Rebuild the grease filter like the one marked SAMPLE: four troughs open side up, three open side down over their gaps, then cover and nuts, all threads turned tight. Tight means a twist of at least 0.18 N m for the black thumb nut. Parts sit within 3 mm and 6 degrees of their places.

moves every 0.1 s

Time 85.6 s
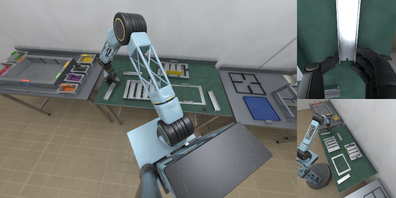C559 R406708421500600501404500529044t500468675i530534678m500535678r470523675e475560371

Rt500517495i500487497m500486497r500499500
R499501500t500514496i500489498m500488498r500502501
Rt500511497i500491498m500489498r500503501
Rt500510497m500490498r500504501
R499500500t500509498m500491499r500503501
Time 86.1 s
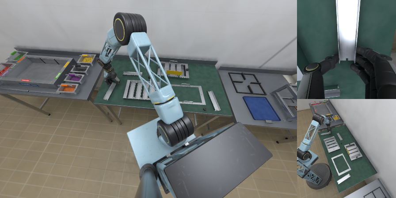C559 R406708421500600501404500529045t500467675i530534678m500535678r470524676e475560371

R499498500i500492499m500490499
R500494499
R500489499500499500500m500489498
R500488500
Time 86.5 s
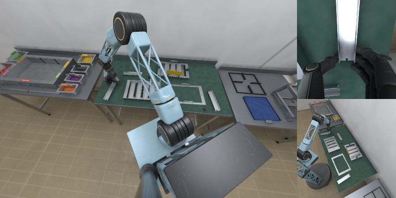C559 R406706421500600501404500529045t500467675i530534678m500535678r470526677e476559370

R501492501t500509498i500493498m500490498r500501500
Rt500508498m500491498
Ri500494498r500502500
R500500499
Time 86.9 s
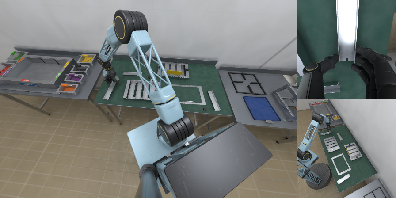C559 R406704421500600501404500528045t500466675i530534678m500535678r470527677e476558370

hold
Rt500510498i500493499r500499500
Ri500514500r500515502
hold
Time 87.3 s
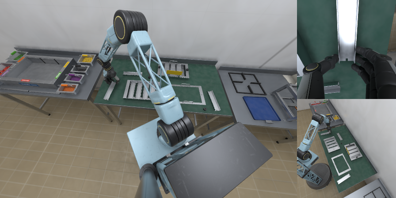C559 R406704421500600501404500528045t500467675i530536678m500535678r470530677e476558370

Rt500509498i500514500m500490498r500514501
Ri500506500m500488498r500507500
Rt500507498i500499500
Ri500496500
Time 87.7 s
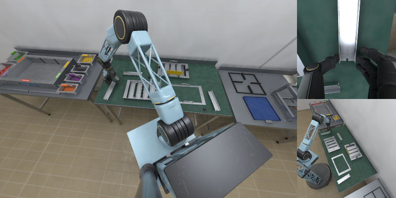C559 R406704421500600501404500528045t500468675i530548678m500536679r470544678e476558370

hold
hold
hold
hold
R501489503
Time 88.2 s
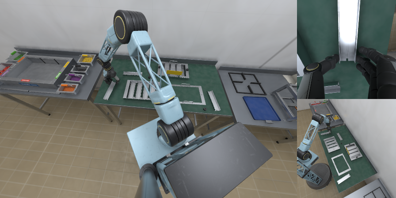C559 R406704421500600501404500528045t500468675i530544678m500536679r470544678e476558370

R502476506
R503461512
R505454517
R507451524
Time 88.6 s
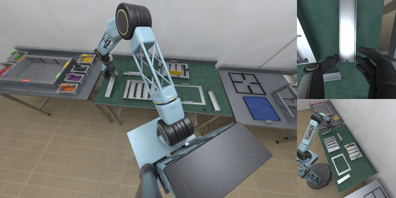C559 R407691425500600501404500528045t500468675i530544678m500536679r470544678e481552368

R508450528
R508453530
R508457530
R508465527e512500505
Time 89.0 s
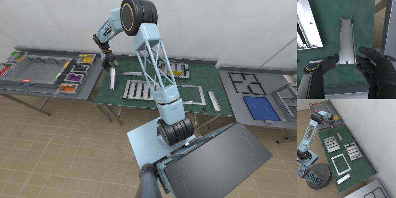C559 R411670438500600501404500528045t500468675i530544678m500536679r470544678e486548367

R507471524
R505479515
R501485504
R497495488
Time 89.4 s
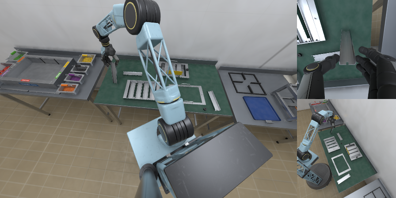C559 R412662442500600501404500528045t500468675i530544678m500536679r470544678e489548368

R493501477
R491506469
R491507466
R491509465
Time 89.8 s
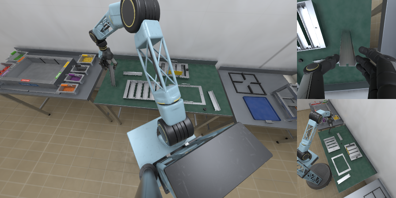C559 R409664430500600501404500528045t500468675i530544678m500536679r470544678e488543363

R490512463
R488519461
R487524459499500500500
R489531461
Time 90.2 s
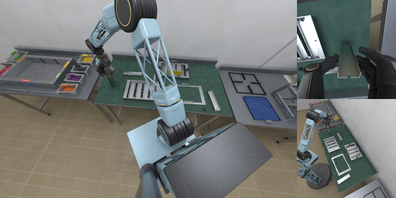C559 R404671415500600501404500528045t500468675i530544678m500536679r470544678e485540359

R490536463
R490540464
R489540464
R491541467
